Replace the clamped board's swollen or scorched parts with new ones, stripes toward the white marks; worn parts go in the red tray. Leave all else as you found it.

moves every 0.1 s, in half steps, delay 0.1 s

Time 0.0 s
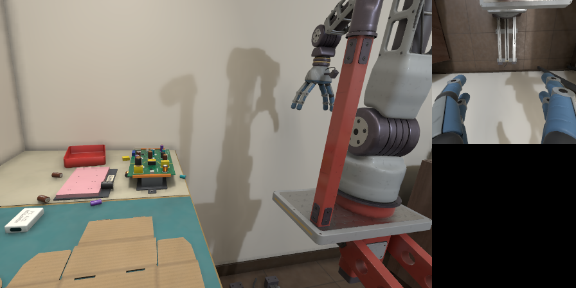C515 R595518477500600501404501473126t518426647i518574647m482574647r482426647e607419389

hold
R499496505500492500500t500504500i500496500m500496500r500504500
R497488515500478500500t500507500i500493500m500493500r500507500
R495476531500456500500t500510500i500490500m500490500r500510500
R492462546500432500500t500510500i500490500m500490500r500510500
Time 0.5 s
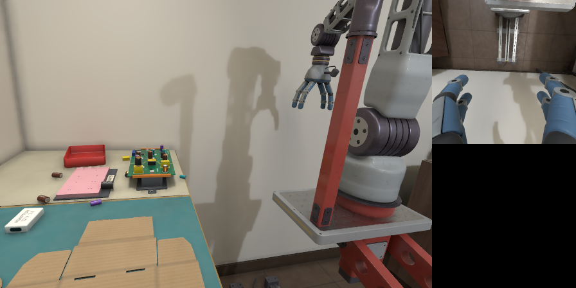C515 R594516479500600501407501462121t518431647i518568647m482568647r482432647e607419390

R490454554498418501500t500509500i500489500m500489500r500511500
R489452557498412501500t500507500i500489500m500489500r500511500
R490458554500420500500t500505500i500489500m500489500r500511500
R491466545500434500500t500505500i500489500m500489500r500511500
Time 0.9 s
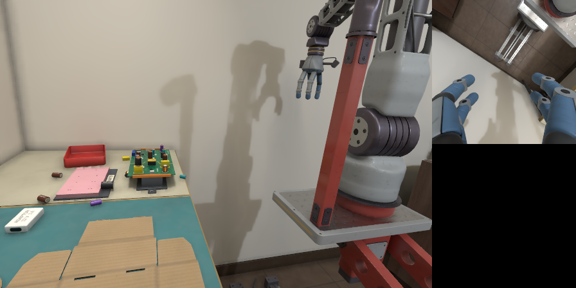C515 R592507490500600500444500417097t518442647i518555647m482555647r482445647e605419398

R494474534500452500500t500506500i500496500m500496500r500504500
R496484521501468502500t500507500i500496500m500496500r500504500
R499492510501482502500t500508500i500497500m500497500r500503500
R500496504t500503500i500489499m500489499r500511499
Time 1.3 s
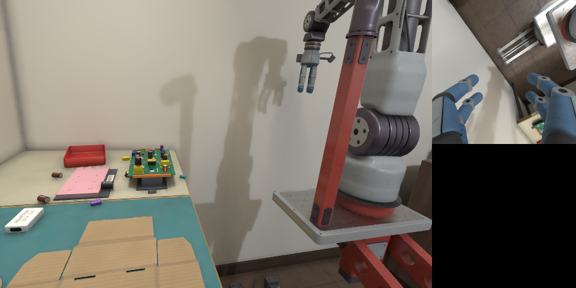C515 R591502496500600500473500404083t518450647i518548647m482548647r482452647e605419404

Rt500519499i500466494m500466494r500534494
Rt500499500i500500499m500500499r500500499
Rt500501500i500507501m500507501r500493501
R500504500t500493500i500518502m500518502r500482502
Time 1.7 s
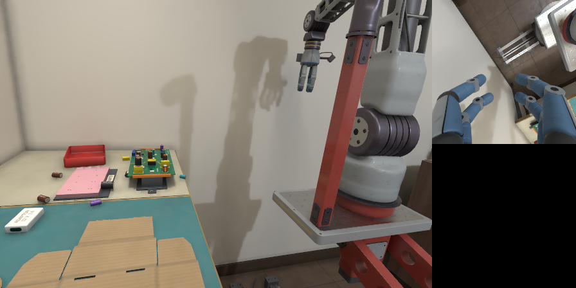C515 R591502497500600500475500403056t518459647i518531645m482531645r482469645e604419405

R498516501e499514503
R498530501e499530503
R499542503e498540501
R500550500e499542503
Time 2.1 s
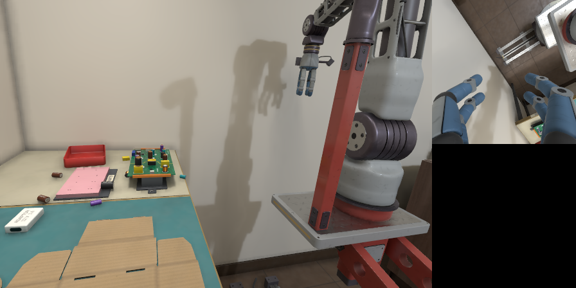C515 R591506497500600500475500403074t518455647i518545647m482545647r482455647e604422405

R500552500e499542503
R502546499e498542501
R502540499e500542500
R500542500e500542500
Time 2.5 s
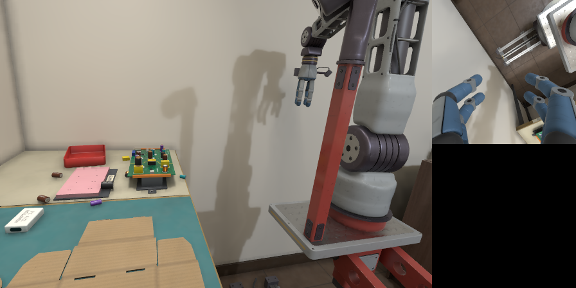C515 R591517497500600500475500403074t518455647i518545647m482545647r482455647e604431406

R500540500e500542500
R500540500e500542500
R501540497e499542498
R501542497e500542500
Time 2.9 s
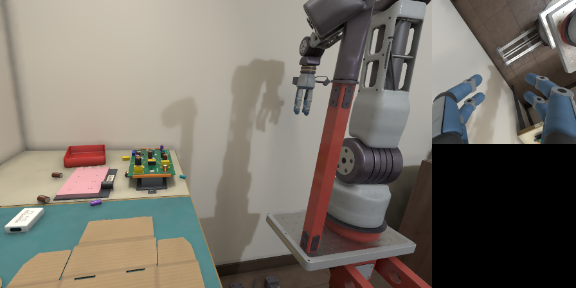C515 R591526497500600500475500403074t518455647i518545647m482545647r482455647e604440405

R500540500e500542500
R500532500e499542498
R500516500e501528497
hold
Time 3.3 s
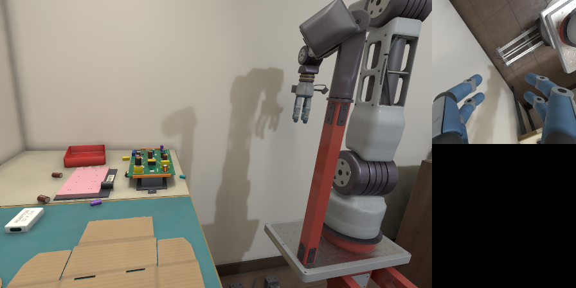C515 R591533497500600500475500403074t518455647i518545647m482545647r482455647e604449405

hold
hold
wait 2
B501500503
B503500511
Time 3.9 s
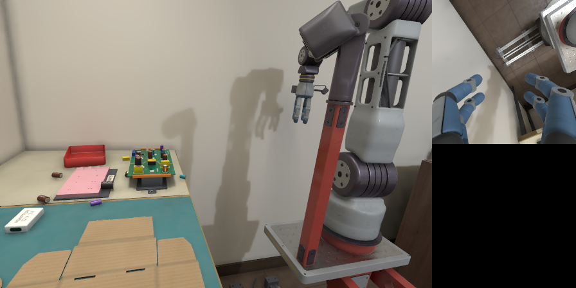C515 R591533497500600500475500403074t518455647i518545647m482545647r482455647e604450405

B506500522
B509500534
B512500545
B515499554
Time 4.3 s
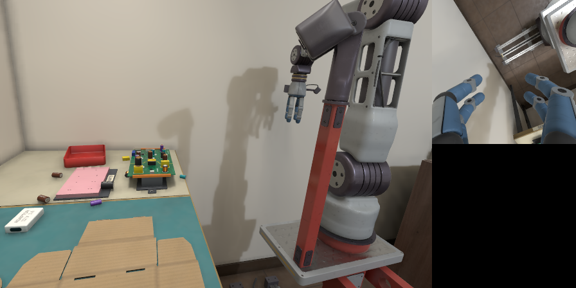C515 R580533497500600500480500402074t518455647i518545647m482545647r482455647e599450405

B518498562
B520497569
B521496574
B521495578
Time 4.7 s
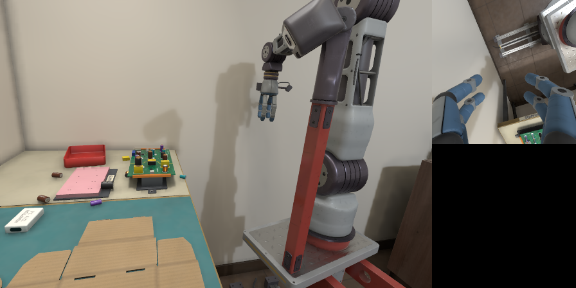C515 R549533493500600500498500400074t518455647i518545647m482545647r482455647e583450406

B522494580
B522492581
B521491580
R502500499500500500500 B519490577
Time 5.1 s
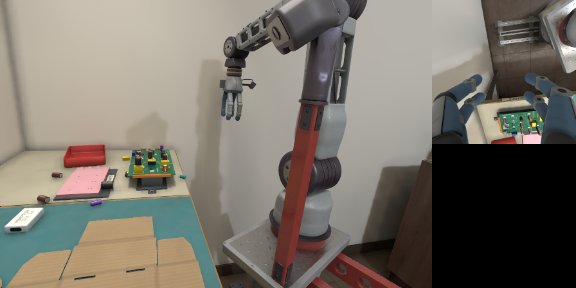C515 R511533480500600500521500402074t518455647i518545647m482545647r482455647e564450404

B517490572
B516490565
B513490558
B511491550
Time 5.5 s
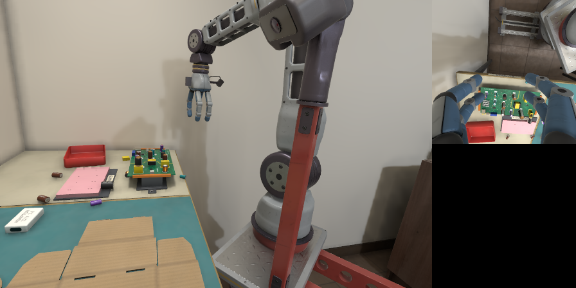C515 R481533462500600500542500409074t518455647i518545647m482545647r482455647e549450399

R500500500 B508493540
B505495529
B503497517
B502499507
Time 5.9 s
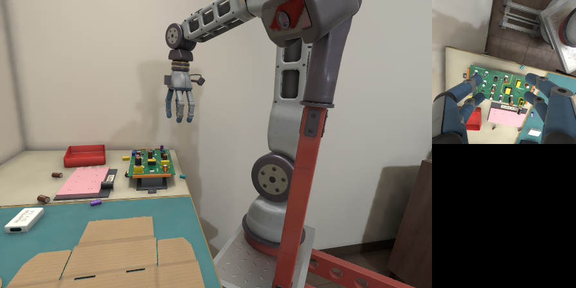C515 R467533449500600500553500415074t518455647i518545647m482545647r482455647e543450395

hold
hold
hold
R500498500
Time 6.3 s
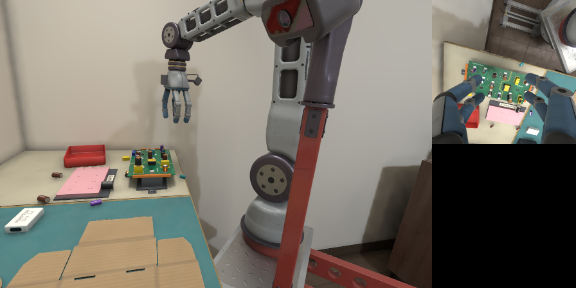C515 R466533447500600500554500416074t518455647i518545647m482545647r482455647e542450394

R500484500
R500472500t500501500i500498500m500498500r500502500
R496484498500504504500t500504500i500494500m500494500r500506500
R493508495499512510500t500513499i500481498m500481498r500519498
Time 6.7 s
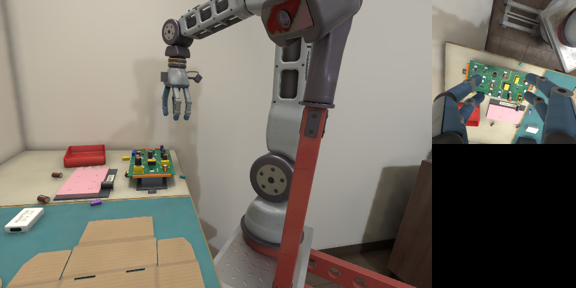C515 R466530447500600500554500416074t518455647i518545647m482545647r482455647e542450394

R486540492497522518500t500502500i500498500m500498500r500502500
R479568487495530526500t500502500i500499500m500499500r500501500
R472590484491536533500t500502500i500501501m500501501r500499501
R471598482488538535500t500508500i500494500m500494500r500506500
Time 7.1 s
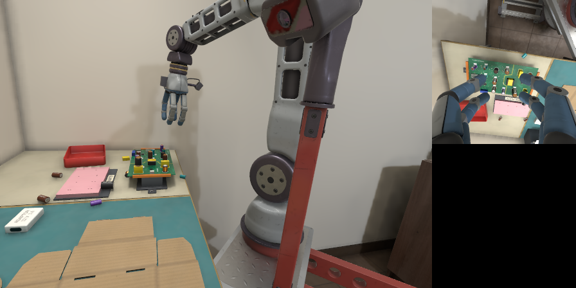C515 R462537446487599499541504409060t518461647i518537646m482537646r482463646e544450393

R475588485487536533500t500510500i500490500m500490500r500510500
R480570489488530528500t500511500i500489500m500489500r500511500
R486548492492520518500t500511500i500488500m500488500r500512500
R491530493494512510500t500505499i500494499m500494499r500506499
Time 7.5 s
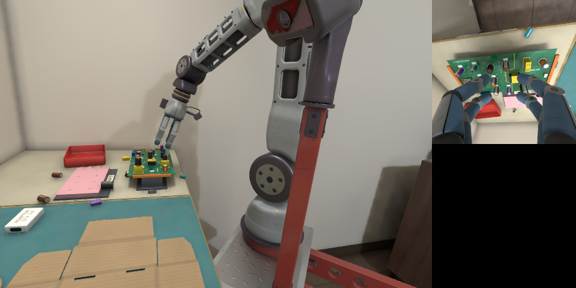C515 R456555442464593496516502401043t518471647i518529647m482529647r482471647e543450393

R496514498497506506500t500519493i500474490m500474490r500526490
Rt500502500i500499500m500499500r500501500
Rt500501500i500499500m500499500r500501500
Rt500512496i500484494m500484494r500516494
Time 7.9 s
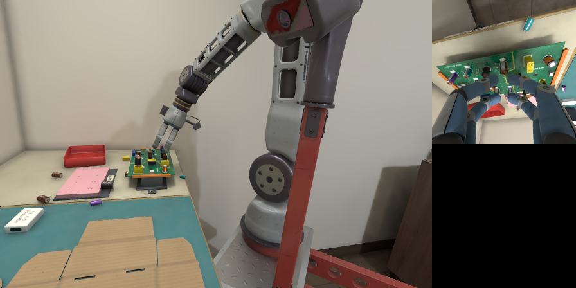C515 R455559442459591496510500401009t518486643i518511642m482511642r482489642e542450394

Rt500498501i500504502m500504502r500496502
Rt500506498i500491497m500491497r500509497
Rt500490504i500513505m500512505r500488505
Rm500508503r500492503
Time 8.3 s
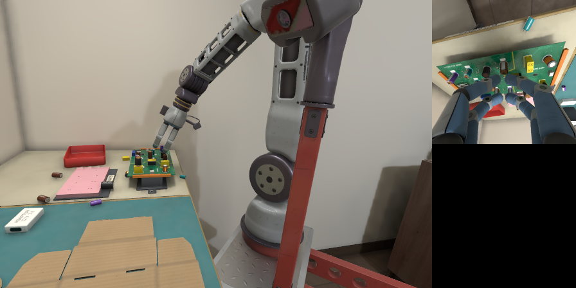C515 R455559442459591496510500401009t518486644i518511644m482511644r482489644e542450394

R499502498
R499514498t500498501
R501526497
R502530499
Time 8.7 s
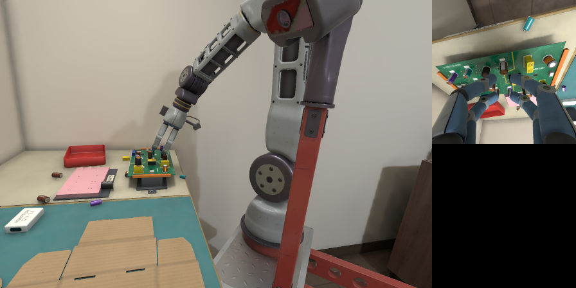C515 R455560442459591496510500401022t518481647i518519646m482519647r482481647e542450395

R502524499
R500514500
hold
hold
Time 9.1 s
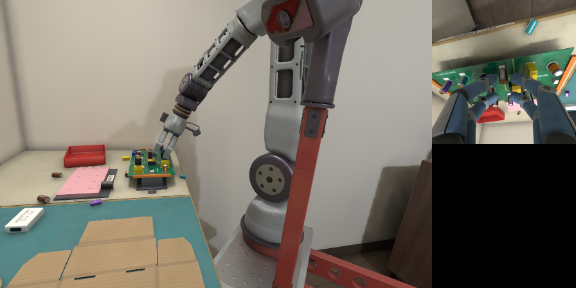C515 R455565441459591496510500401023t518481647i518519646m482519647r482481647e539450397

Rt500502500i500499500m500498500r500502500
Rt500505500i500496500m500495500r500505500
Rt500505500
Rt500505500i500496500m500495500r500505500
Ri500496500m500495500r500505500
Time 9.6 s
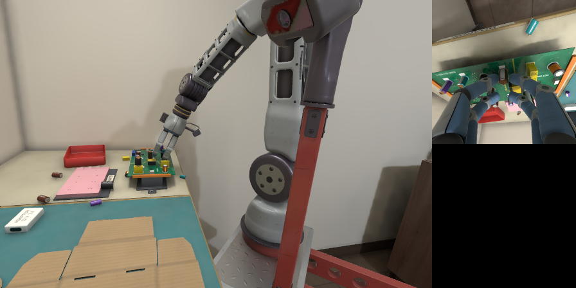C515 R455565441459591496510500401016t518485647i518516646m482515647r482485647e539450397

Rt500500499i500496500m500496500r500504500
Ri500495500m500497500r500503500
Rt500508497i500492497m500492497r500508497
Rt500515494i500484492m500484492r500516492
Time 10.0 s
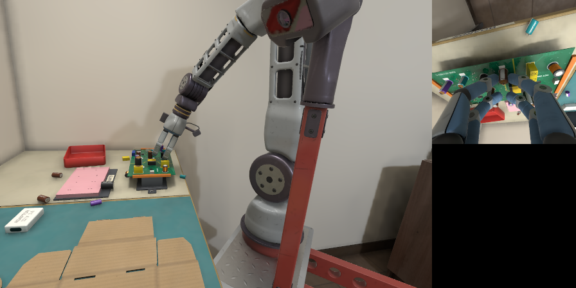C515 R455565441459591496510500401013t518484646i518514647m482511647r482489647e539450397

Rt500520492i500477488m500478488r500522488
Rt500518492m500482490r500518490
hold
Ri500477488
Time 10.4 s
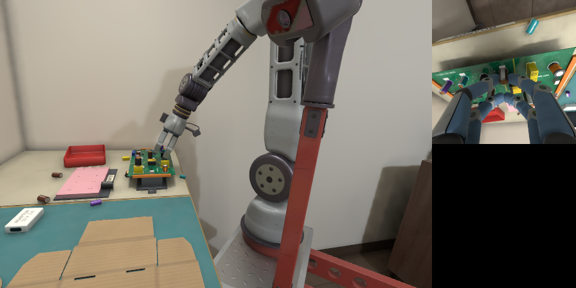C515 R455565441459591496510500401010t518487646i518513646m482505644r482495644e539451397

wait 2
R500494500
R500486500
R500474500
R500466500
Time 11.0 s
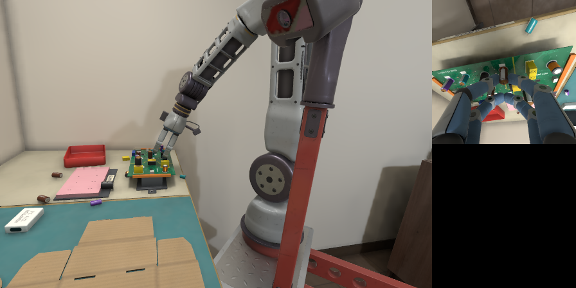C515 R455564441459591496510500401010t518487646i518513646m482505644r482495644e540450396

R500462500
R500464500
R496468500
R488476503
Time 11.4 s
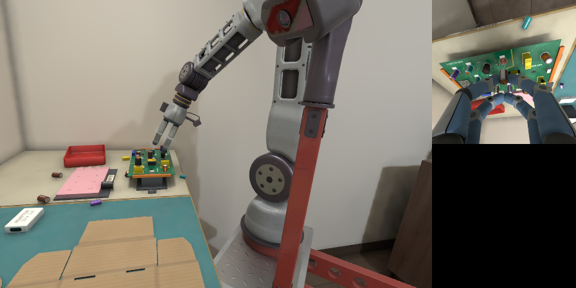C515 R455556441459591496510500401010t518487646i518513646m482505644r482495644e544450393

R461486509
R432496514
R404500522
R385500526500500500500
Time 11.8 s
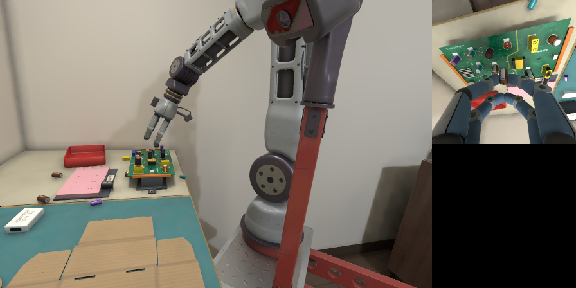C515 R444553444460591496510500401010t518487646i518513646m482505644r482495644e539450396

R377500528
R375500527
R375500527
R376500526
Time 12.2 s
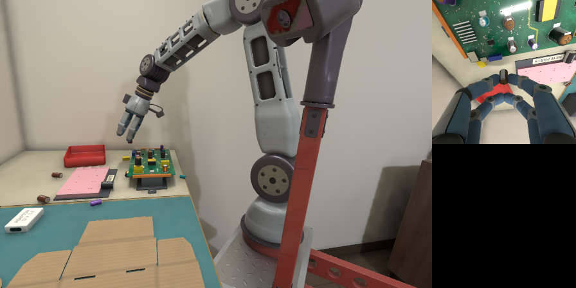C515 R418553449460592496510500401010t518487646i518513646m482505644r482495644e520455407

R379498527
R385500526
R404502522
R427506515
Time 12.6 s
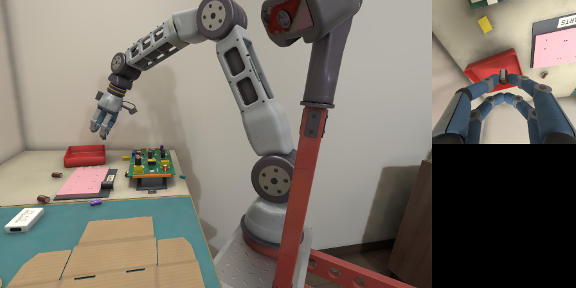C515 R393553455460592496510500401010t518487646i518513646m482505644r482495644e500463415

R457514509
R478524506
R492532502
R497540499
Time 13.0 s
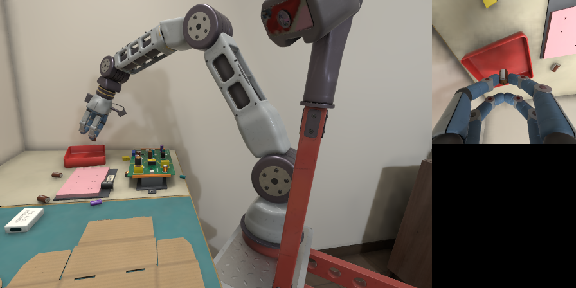C515 R385557457460591496510500401010t518487646i518513646m482505644r482495644e491469419

R502554499
R503560501
R501554502
R500538500
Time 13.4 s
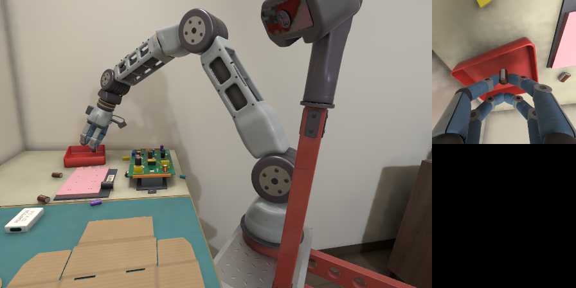C515 R385568457459591496510500401010t518487646i518513646m482505644r482495644e488472420

R500520500
hold
hold
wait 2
Rt500513495i500482492m500487494r500513494
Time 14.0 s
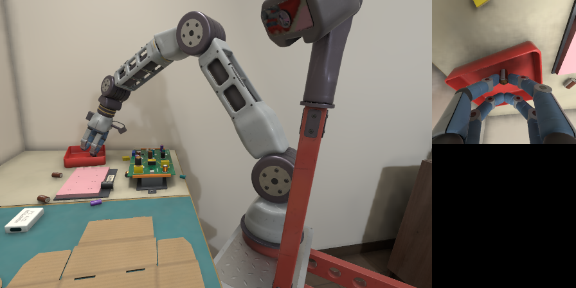C515 R385572457459591496510500401010t518487646i518513646m482505644r482495644e487473421

Rt500504499i500494498m500495498r500505498
Rt500499500i500501500m500501500r500499500
hold
Ri500501500
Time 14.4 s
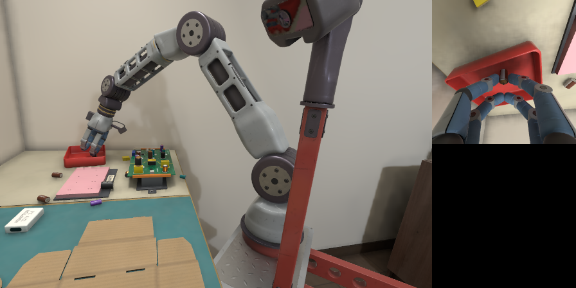C515 R385572457459591496510500401013t518486647i518514646m482507645r482493645e487473421

Rt500499500m500501500r500499500
Rt500497500i500502500m500502500r500498500
Rt500494500i500506500m500509501r500491501
Rm500510502r500490502
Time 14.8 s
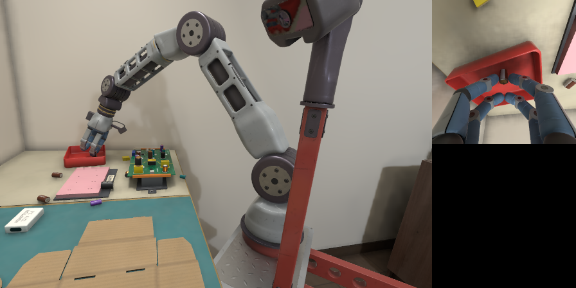C515 R385572457459591496510500401016t518483647i518516647m482508645r482492645e487473421

Rt500497500i500503500m500509502r500491502
Rm500506501r500494501
Rt500501500
R500496500
